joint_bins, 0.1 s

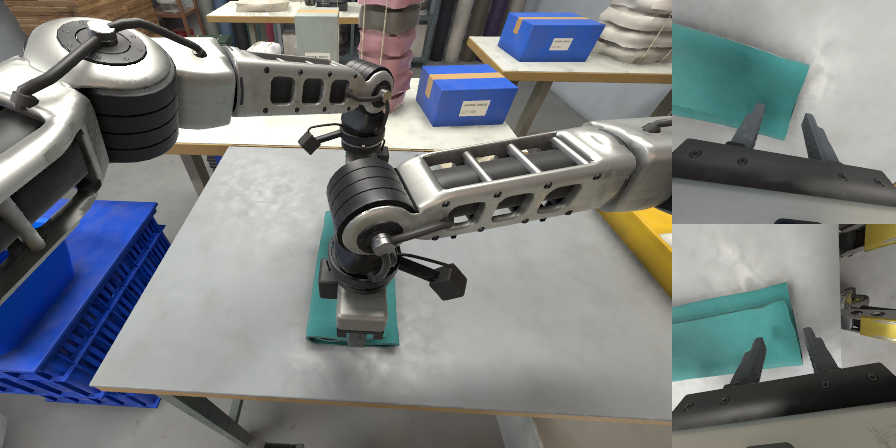R joints 88 18 -96 121 -97 86 14, 302 -14 799, 4 0 -100, -100 1 -4, 50. L joints 97 -2 -113 52 -68 78 -40, 528 -15 800, -5 0 -100, 100 0 -5, 50. Torso joints 289. Base. Head 3 46. Camera 121 4 1164, 70 4 -72, 5 -100 0

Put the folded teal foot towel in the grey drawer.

127 126 123 132 115 127 136 115 122 124 129 114 132 135 119 115 128 128 128 128 128 128
